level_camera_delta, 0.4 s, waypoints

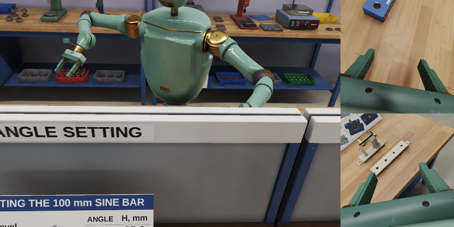R -505 637 1366, -46 59 -67, -82 0 57, 80. L 169 731 908, -64 77 -8, -13 0 99, 82. Base. Camera 806, 2 53 85, 100 -4 0

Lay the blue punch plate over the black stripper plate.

R500500500 L500500500500500500500 B511504383
